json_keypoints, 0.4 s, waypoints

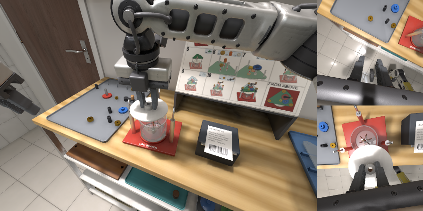R 417 18 208, 16 -5 -99, -25 -97 1, 22. L 376 299 228, 33 -6 -94, -17 -99 0, 27. Base. Camera 127 -2 419, 80 -2 -60, -2 -100 0
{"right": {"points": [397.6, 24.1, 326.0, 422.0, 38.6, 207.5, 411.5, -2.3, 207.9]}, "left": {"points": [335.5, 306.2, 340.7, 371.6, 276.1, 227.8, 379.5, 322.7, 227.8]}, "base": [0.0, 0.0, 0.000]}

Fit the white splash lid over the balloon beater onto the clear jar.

{"right": {"points": [402.7, 30.7, 305.4, 424.5, 35.1, 187.1, 419.6, 15.7, 187.2]}, "left": {"points": [336.2, 305.6, 340.5, 372.2, 275.4, 227.6, 380.2, 321.9, 227.6]}, "base": [0.0, 0.0, -0.001]}
